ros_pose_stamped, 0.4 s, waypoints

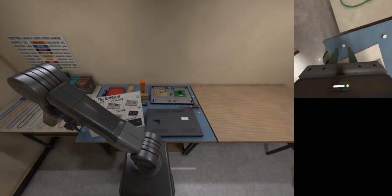R 277 509 60, 0 0 -100, 98 -20 0, 29. Base. Head 0 45. Camera -89 3 757, 71 0 -71, 0 -100 0
pose: {position: {x: 0.2772, y: 0.5095, z: 0.0601}, orientation: {x: 0.776, y: 0.631, z: -0.001, w: 0.001}}
gripper: {position: 0.0290}
base: {forward: 0.0000, left: 0.0000, turn_left: 0.000}
head: {pan: 0.001, tilt: 0.785}

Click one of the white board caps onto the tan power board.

pose: {position: {x: 0.2802, y: 0.5095, z: 0.0161}, orientation: {x: 0.779, y: 0.627, z: 0.001, w: -0.002}}
base: {forward: 0.0001, left: 0.0000, turn_left: 0.000}
